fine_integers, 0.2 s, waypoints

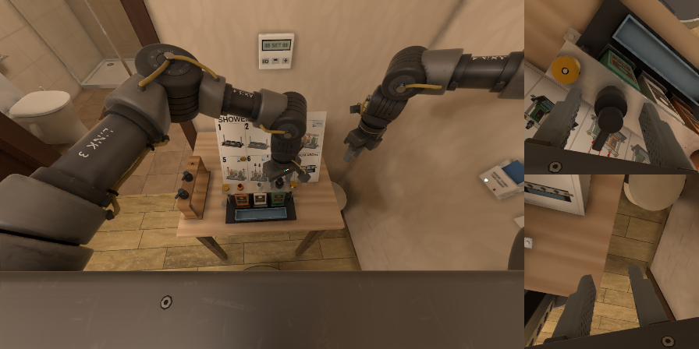R 524 -314 1009, 0 0 -100, 48 -88 0, 34. L 452 -61 951, 0 0 -100, -46 89 0, 58. Base. Head 0 56. Camera 121 0 1494, 56 0 -83, 0 -100 0
52353,-31385,100927,-30430,-7768,34,3370,45153,-6147,95144,-7407,30488,-22,5786,0,0,0,-16,9804

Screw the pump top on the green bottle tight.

52385,-31382,101046,-30427,-7771,14,3370,45182,-6158,95262,-12275,28887,0,2518,5,0,-1,-16,9802
